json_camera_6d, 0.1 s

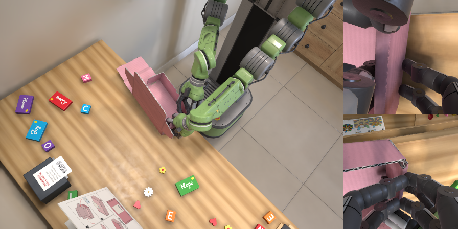R 58 -5 1196, -26 79 55, 70 55 -46, 0, tips 18 2 141, 18 11 148, -18 4 147, -18 -8 147. L 10 57 1232, -37 15 92, 57 81 9, 7, tips 18 7 146, 18 -15 145, -18 -18 145, -18 4 145. Base. Camera 1140, 13 -44 -89
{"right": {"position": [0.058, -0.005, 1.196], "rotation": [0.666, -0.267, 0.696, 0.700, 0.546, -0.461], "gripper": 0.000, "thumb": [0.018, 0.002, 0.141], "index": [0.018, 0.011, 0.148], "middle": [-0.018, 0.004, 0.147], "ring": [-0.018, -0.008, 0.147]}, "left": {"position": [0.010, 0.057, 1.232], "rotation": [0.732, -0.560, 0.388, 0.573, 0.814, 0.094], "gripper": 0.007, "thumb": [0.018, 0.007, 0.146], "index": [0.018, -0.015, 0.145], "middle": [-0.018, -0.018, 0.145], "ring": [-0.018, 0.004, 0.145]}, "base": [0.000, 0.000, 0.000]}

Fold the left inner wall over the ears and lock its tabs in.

{"right": {"position": [0.056, -0.005, 1.205], "rotation": [0.664, -0.273, 0.696, 0.700, 0.555, -0.450], "gripper": 0.000, "thumb": [0.019, -0.002, 0.144], "index": [0.018, -0.005, 0.143], "middle": [-0.018, -0.005, 0.143], "ring": [-0.018, 0.001, 0.143]}, "left": {"position": [0.010, 0.058, 1.232], "rotation": [0.730, -0.564, 0.385, 0.576, 0.812, 0.097], "gripper": 0.000, "thumb": [0.018, 0.001, 0.143], "index": [0.018, -0.011, 0.143], "middle": [-0.018, -0.011, 0.143], "ring": [-0.018, 0.001, 0.143]}, "base": [0.000, 0.000, 0.000]}
